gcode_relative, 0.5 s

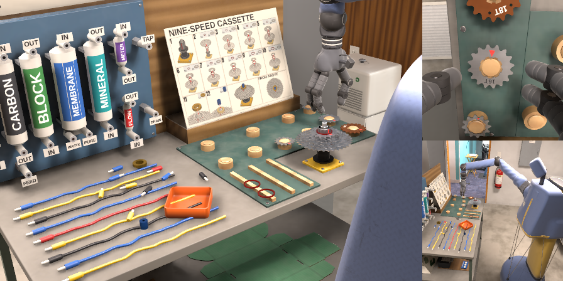R 717 -735 899, 0 0 -100, 25 97 0, 72, tips 0 -48 176, 15 47 178, -15 47 178. Camera -172 675 1521, 65 -64 -41, -72 -69 -5

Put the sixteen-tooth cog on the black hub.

G91 G1 X-0.1 Y-0.1 Z0.0 A0.0 B0.0 C0.0 S50.3
M100 (thumb) 0.0 8.1 0.0
M100 (index) 0.0 -14.0 0.1
M100 (middle) 0.0 -14.6 0.0
